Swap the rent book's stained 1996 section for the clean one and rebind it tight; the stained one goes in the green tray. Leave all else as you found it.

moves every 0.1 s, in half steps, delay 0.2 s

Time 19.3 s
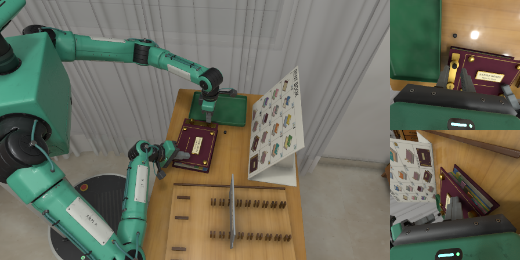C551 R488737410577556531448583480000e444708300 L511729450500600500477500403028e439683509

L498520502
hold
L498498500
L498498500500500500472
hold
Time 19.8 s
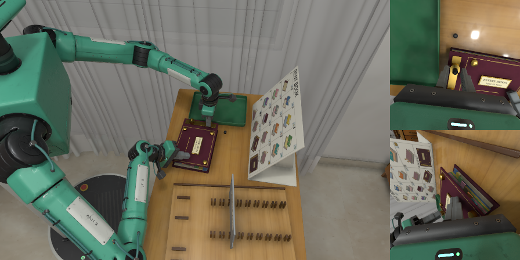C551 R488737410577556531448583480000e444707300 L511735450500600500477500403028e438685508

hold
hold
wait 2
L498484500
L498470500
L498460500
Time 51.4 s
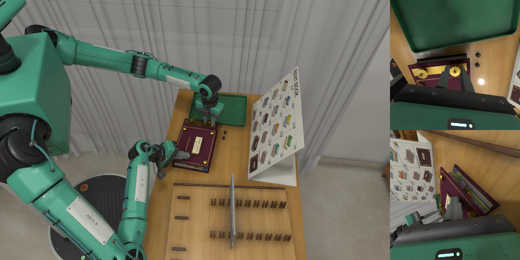C551 R488737410577556531448583480000e445707300 L511736451501600500591499459025e434696502

L498500498500386500500
L498494498500428500500
L498490498500474500500
L498490500
L498492500
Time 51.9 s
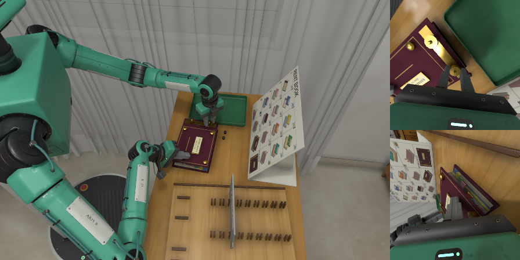C551 R488737410577556531448583480000e445708300 L511736451501600500585500553025e432703496

hold
hold
L498480500
L498464500
L498458500e514480505
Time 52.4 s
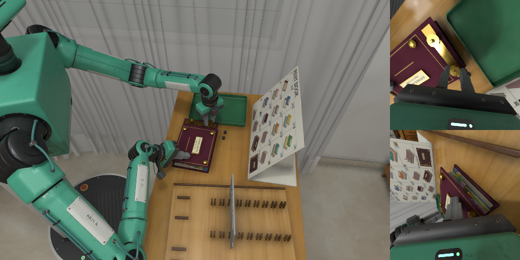C551 R488737410577556531448583480000e445708300 L511735451501600500584500554025e432703495

L498464498500502500500
L502478492500518500500
L505492482500540500500
L509500468500568500500
L512500458500590498500
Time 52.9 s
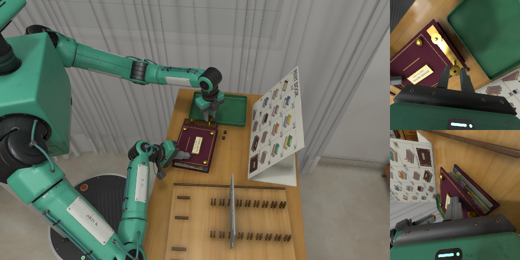C551 R488737410577556531448583480000e445708300 L511727450501600500587499549025e435700496

L514500448500606498500e529460483
L516502447500614500500
L516502447500618500500
L514502446500616500500
L516502447500616498500
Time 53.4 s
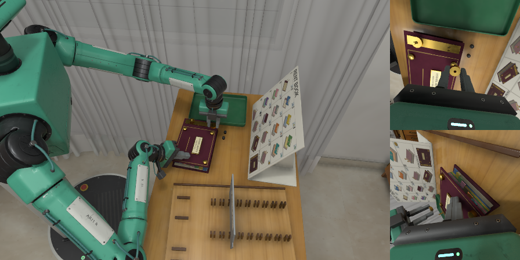C551 R488737410577556531448583480000e445707300 L515728438501600500595499469025e441691492

L516502447498618498500e525462461
L514504450500616500500e521462461
L514510456500610498500e518472459
L509536464500580498500e507494460
L505564476500546498500e499512464
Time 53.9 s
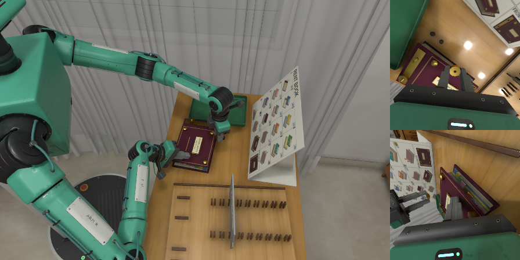C551 R488737410577556531448583480000e445707300 L520729424501600500518500402025e447682482

L500580490500520500500
L498580498
L498562502
L496538500498500498513
L498516500
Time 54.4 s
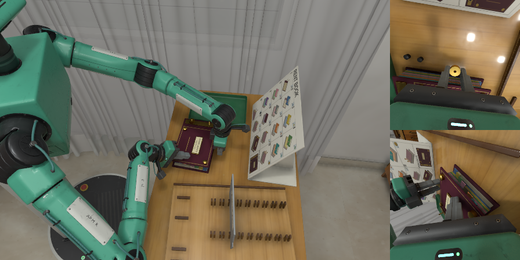C551 R488737410577556531448583480000e445708300 L521746418500600500477500403025e447685474

hold
hold
hold
hold
L496470502
L496442502
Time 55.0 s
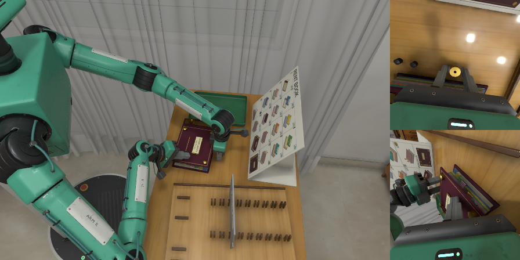C551 R488737410577556531448583480000e445708300 L521751418501600499477499403038e445687473

L498414504
L496406506500504500500
L490426514500532500500e513466526
L481458523502564500500e505476538
L473482533502590500500e498488548
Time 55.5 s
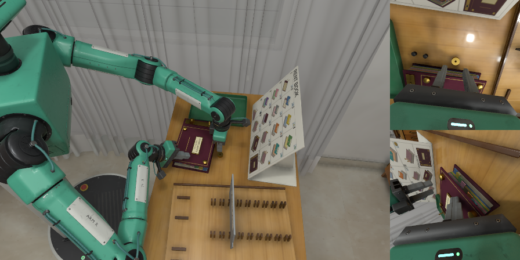C551 R488737410577556531448583480000e445708300 L521734419502600499473499404038e447682477

L467492537500604500500e494492556
L465498541500610500500
L467498541500612500500
L467498541502612500500
L467496541502612500500
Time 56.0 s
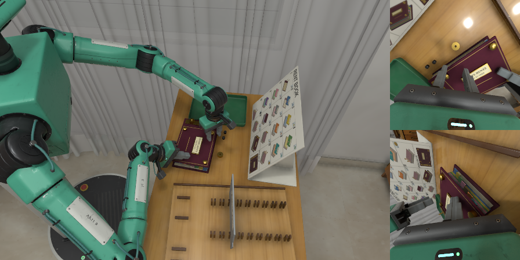C551 R488737410577556531448583480000e444707300 L514730428502600499409501459038e446679491

L467496541500612500500
L467498541500612500500e488482552
L465498541502612500500e488478550
L467496541502610500500
L467496539500612500500
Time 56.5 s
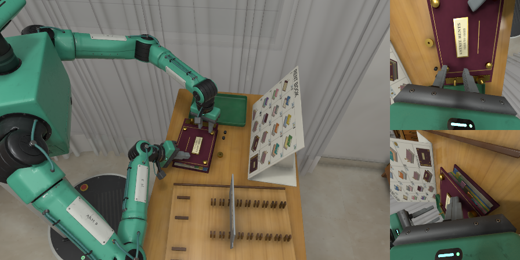C551 R488737410577556531448583480000e444707300 L505730438501600499418502557038e443676506

L467498539500610500500
L467498541500612500500
L467498541500610500500
L469498535500600500500e483476539
L473498531502590500500e485482531
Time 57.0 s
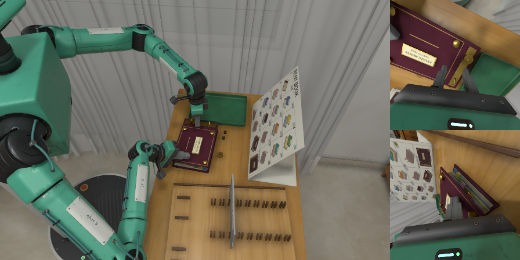C551 R488737410577556531448583480000e444707300 L497730449501600499506501600038e438672520

L479496525502568500500e487488524
L485498515500546500500
L494498508500524500500
L496498502
hold
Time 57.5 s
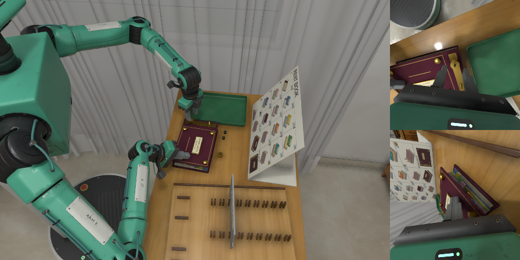C551 R488737410577556531448583480000e444707300 L491729455501600500564499577038e433667528

hold
L498516500
L498534500498500498500
L496540500
L498534500
L498520500
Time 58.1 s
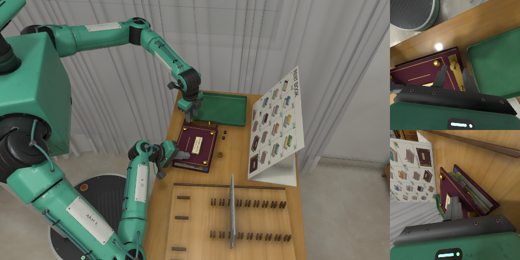C551 R488737410577556531448583480000e445707300 L491733455502600499565500576038e433669528

hold
hold
L498498500500500500462
hold
hold
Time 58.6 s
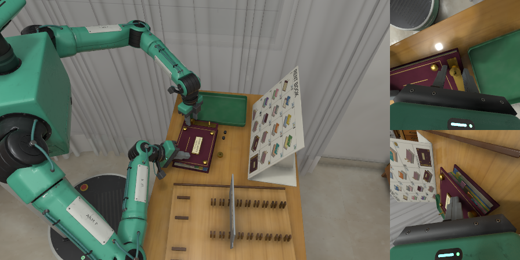C551 R488737410577556531448583480000e444707300 L491738455502600499565500576038e432672528

hold
hold
hold
L498498500500450500500
L498498500498400502500
L498498500498380502500
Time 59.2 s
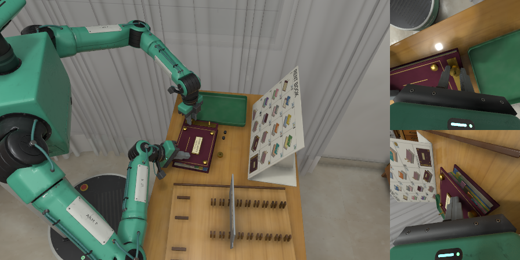C551 R488737410577556531448583480000e444707300 L491738455502600499562500578024e432672527

L498498500498378502500e496518496
L498498500498378500500
L498498500498378500500
L498498500498378502500
L498498500496376502500
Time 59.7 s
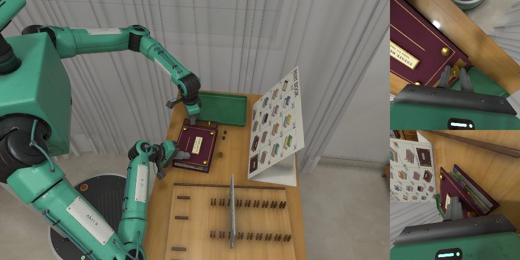C551 R488737410577556531448583480000e445707300 L491738455502600499459501591023e431677527

L498498500496376500500
L498498500498378500500
L498498500498378502500e492524492
L498498500498378502500
L496498500498376502500
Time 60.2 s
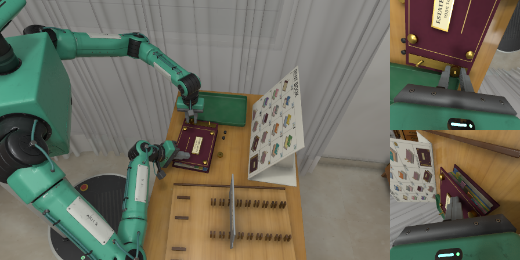C551 R488737410577556531448583480000e445707300 L491738455502600500400502503023e428685525

L496498500498378502500
L496498500498378502500
L496498498496378502500
L496498498496378502500
L496498498496378502500e491534480
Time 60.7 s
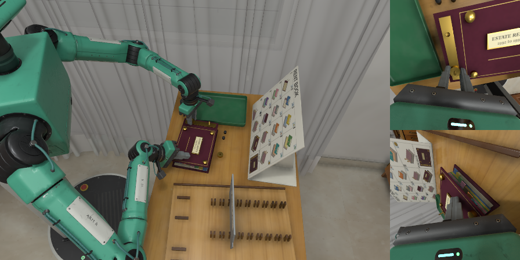C551 R488737410577556531448583480000e444707300 L491738455502600500454501411023e426692522

L496498498496378502500
L496498498496378502500
L496498498496378502500
L496498498496378500500e491524480
L496498498496378500500e496510490
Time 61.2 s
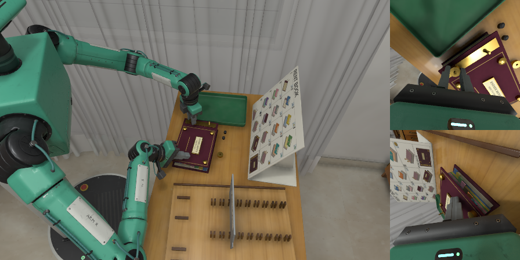C551 R488737410577556531448583480000e445708300 L491738455502600500560499420023e423702516

L496498498496378500500e500502498
L498498496496378500500
L498498496496394500510e491524478
L498498496498478500500
L498500500500568500500
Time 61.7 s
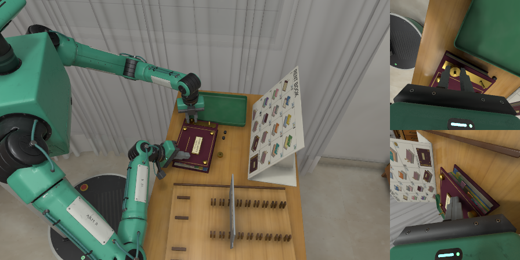C551 R488737410577556531448583480000e445708300 L491738455502600500598499519027e421707512

L498498502500612498500
L498498502500622498500e517458533
L498498500500622498500
L500498502502622500500
L498498500502622500500
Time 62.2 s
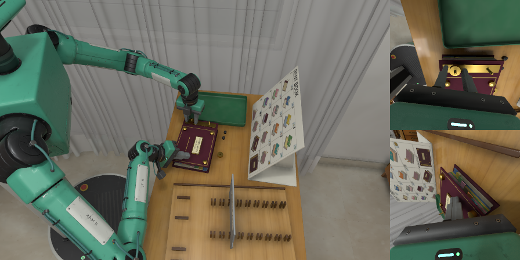C551 R488737410577556531448583480000e444707300 L491738455502600499588498452033e423702516

L498498500500622498500e513460520
L498498500500624498500
L498498502502624498500
L498498502502622500500
L498498500502620500500
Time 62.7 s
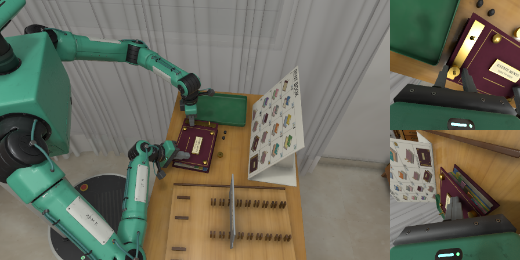C551 R488737410577556531448583480000e444707300 L491738455502600499494499400033e426692522

L498498500502622500500
L498498500500622498500e512466510
L498496502500622498500
L498498502502622498500
L498498500502622498500
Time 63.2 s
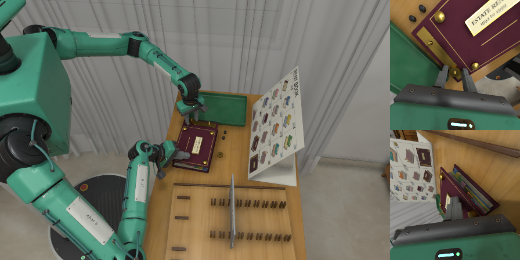C551 R488737410577556531448583480000e444707300 L491738455502600499408501462033e429684525

L498498500502620500500
L498498500502622500500
L500498500500622498500e510472502
L498498500500622498500
L498498502500624498500
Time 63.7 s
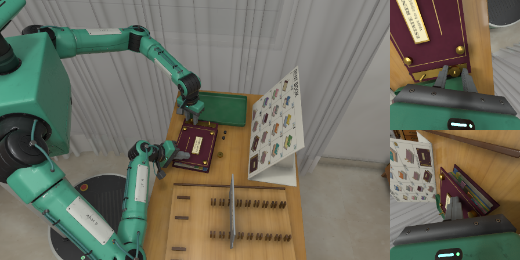C551 R488737410577556531448583480000e444707300 L491738455501600499426502567033e431677526

L498498500502622498500
L500498500502614498467
L498498500500572500500
L498498500500526500500
L498498500500504500500
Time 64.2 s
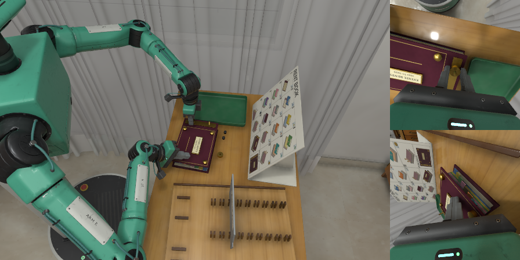C551 R488737410577556531448583480000e444707300 L491738455502600499522500598025e432671527

hold
hold
L498498500498450500500e500504498
L498498500498400500500
L498498500498380502500
L498498500498378502500
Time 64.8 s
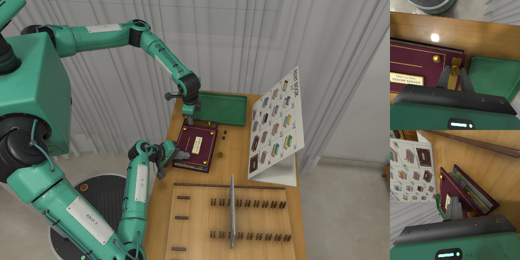C551 R488737410577556531448583480000e444707300 L491738455502600499514501599025e432671527

L498498500496378500500
L498498500496378500500e494522498
L498498500496376500500
L498498500498376500500
L498498500498378500500
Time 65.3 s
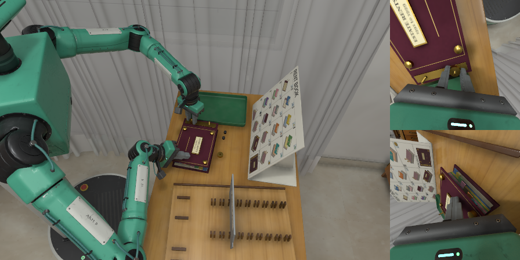C551 R488737410577556531448583480000e445707300 L491737455502600499417502556025e431677527

L498498498498378500500
L498498498496378502500e492524492
L498498498496376502500
L498498498498378502500
L498498498498376502500
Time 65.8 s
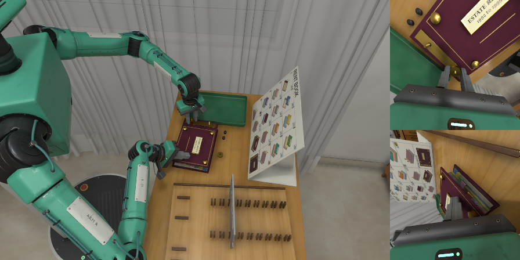C551 R488737410577556531448583480000e445707300 L491737455502600499414501449025e429684525

L498498498496378502500
L498498498496378502500
L498498498496378502500e491532486
L498498498496378500500
L498498498496378500500
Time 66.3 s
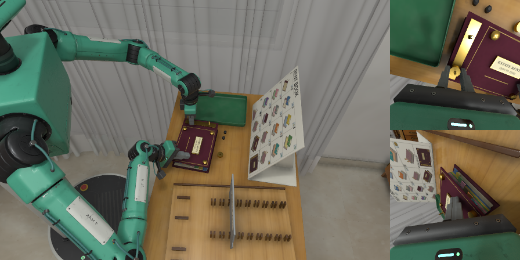C551 R488737410577556531448583480000e444707300 L491737455502600500508500400025e426692522

L498498498496378500500
L498498498496376500500e487536476
L498498498496376500500
L498498498496378500500
L498498498498394500510
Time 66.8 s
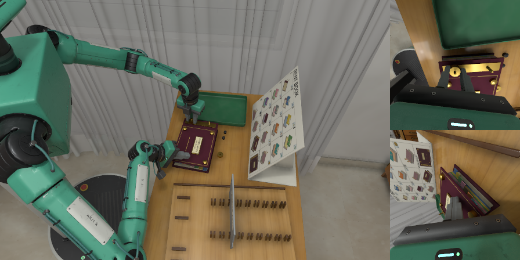C551 R488737410577556531448583480000e445708300 L491737455501600500594499465025e423701516

L498498498498478500509e498506494
L498500498500568498500
L498500502502612498500
L498498500500622498500e517458531
L500498500500622498500
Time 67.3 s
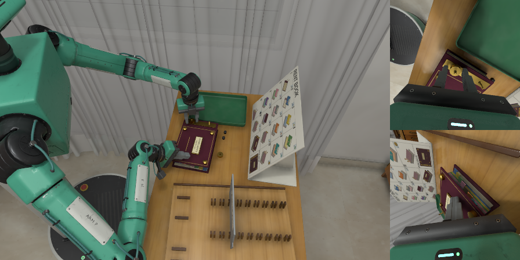C551 R488737410577556531448583480000e445707300 L491737455502600499600498506034e421705513

L498498502500624498500
L498498502502622500500
L498498502502622500500
L498498498500622498500e515460517
L498498500500622498500
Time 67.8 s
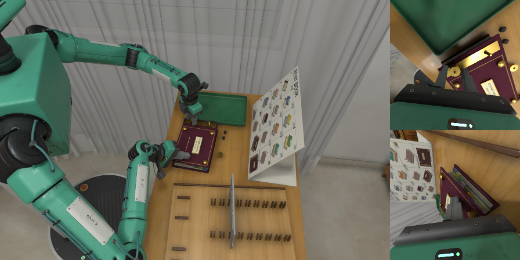C551 R488737410577556531448583480000e445708300 L491737455502600499548498412034e425695520

L498496502502622498500
L498498500502622500500
L498498500502622500500
L498498502502620498500
L498498502500622498500e510468508
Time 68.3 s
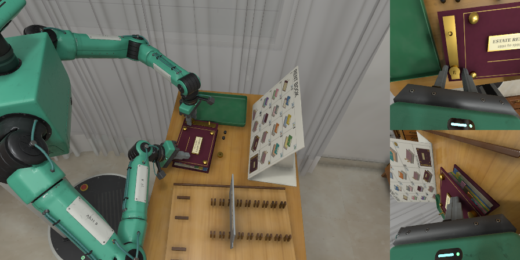C551 R488737410577556531448583480000e445708300 L491737455502600499442500419034e428686524

L498498500500624498500
L500498500502624498500
L498498500502624498500
L498498500502622498500
L498498502502622498500e510472502
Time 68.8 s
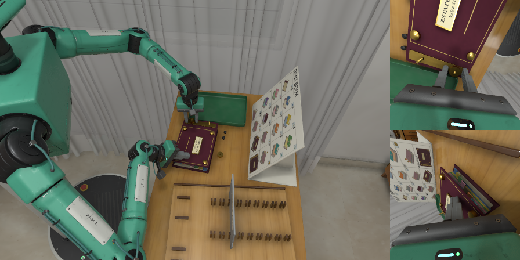C551 R488737410577556531448583480000e444707300 L491737455502600499401502517034e430679526

L498498500502622500500
L500498500502622500500
L498498500500622498500
L498498500500614498467
L498498502500574500500
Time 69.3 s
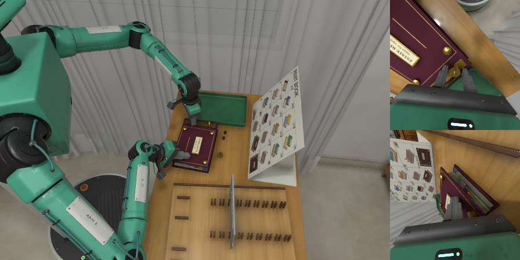C551 R488737410577556531448583480000e444707300 L491737455501600500472501596034e432672527

L500498500500528500500
hold
hold
hold
L498498500500450500500e500500500
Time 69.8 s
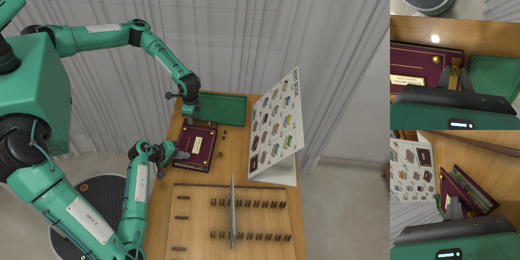C551 R488737410577556531448583480000e444707300 L491737455501600499527500596024e433670527

L498498500498400500500
L498498500498378500500
L498498500498378500500
L498498500498376502500
L498498500496376502500
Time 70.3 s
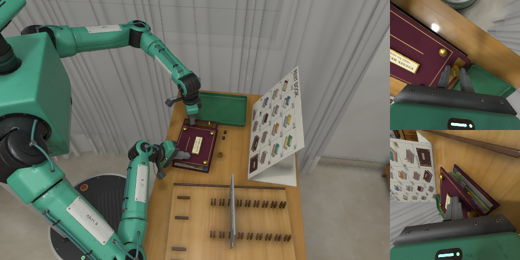C551 R488737410577556531448583480000e444707300 L491737455502600500470501596023e432672527

L498498500498378500500e494522496
L498498500498378500500
L498498500498378500500
L498498500498378502500
L498498500498378502500
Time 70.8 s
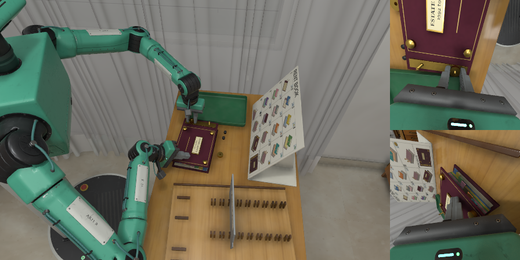C551 R488737410577556531448583480000e445708300 L491737455502600499401502514023e430679526

L498498498498378502500e494524490
L498498498498378502500
L498498498496376502500
L498498498496376500500
L498498498496378500500
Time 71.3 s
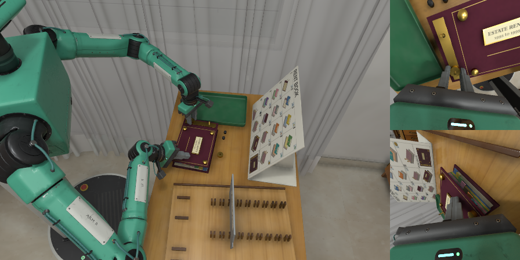C551 R488737410577556531448583480000e445707300 L491737455502600500444501417023e428686524

L498498498496380500500e491530486
L498498498496378500500
L498498498496378500500
L498498498496376500500
L498498498496378500500e487536478
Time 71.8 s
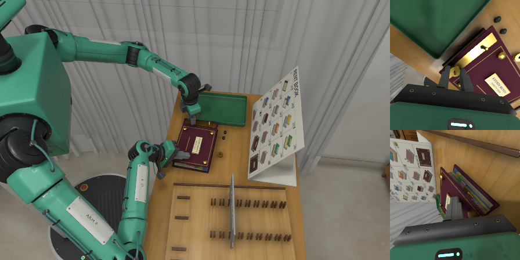C551 R488737410577556531448583480000e445707300 L491737455502600500550499414023e425695520

L498498498496378500500
L498498498496378500500
L498498498496394500510
L498498498498478500500e498504496
L498498498500568500500
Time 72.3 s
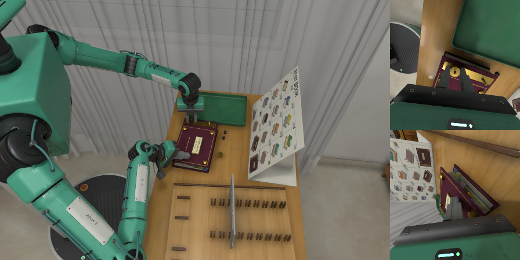C551 R488737410577556531448583480000e444707300 L491737455501600500600499508023e422705514

L498498502502614498500
L496500500500622498500
L498498502500622498500e515458529
L500498500500622500500
L498498502502622500500
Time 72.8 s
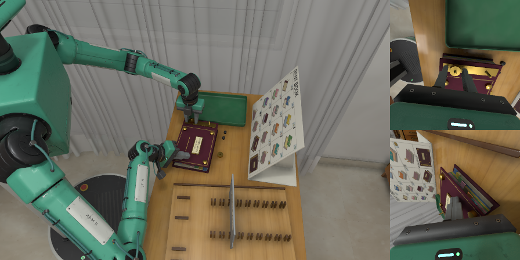C551 R488737410577556531448583480000e444707300 L491737455502600499592498462033e423701517

L498498500502622498500
L498498500500622498500
L498498500500622500500e513462514
L498498502502624500500
L498496500502622498500
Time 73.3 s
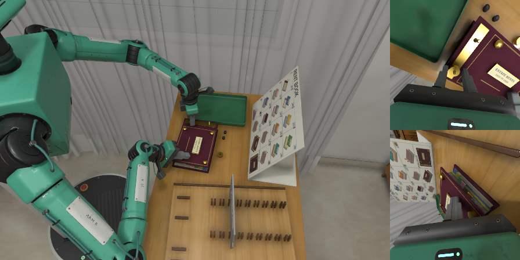C551 R488737410577556531448583480000e444707300 L491737455502600499506499400033e426691522

L498498500500622498500
L498498502500622498500
L498498502502622498500
L498498500502622498500e514468505
L500498500502622498500
